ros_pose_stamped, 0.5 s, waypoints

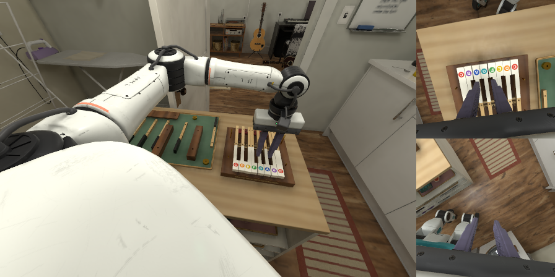R 310 -290 1075, 0 1 -100, -1 -100 -1, 40. L 512 194 930, 0 0 -100, -61 79 0, 29. Base. Head 48 44. Camera 125 61 1349, 48 53 -70, 75 -67 0
right_pose: {position: {x: 0.3102, y: -0.2902, z: 1.0748}, orientation: {x: -1.000, y: 0.003, z: -0.001, w: 0.003}}
right_gripper: {position: 0.0398}
left_pose: {position: {x: 0.5121, y: 0.1937, z: 0.9304}, orientation: {x: 0.325, y: -0.946, z: 0.000, w: 0.001}}
left_gripper: {position: 0.0289}
base: {forward: 0.0000, left: 0.0000, turn_left: 0.000}
head: {pan: 0.842, tilt: 0.771}

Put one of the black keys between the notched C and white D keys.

right_pose: {position: {x: 0.3104, y: -0.2901, z: 1.0749}, orientation: {x: -1.000, y: 0.003, z: -0.001, w: 0.002}}
left_pose: {position: {x: 0.5123, y: 0.1938, z: 0.9391}, orientation: {x: 0.325, y: -0.946, z: -0.001, w: 0.002}}
base: {forward: -0.0001, left: 0.0000, turn_left: 0.000}
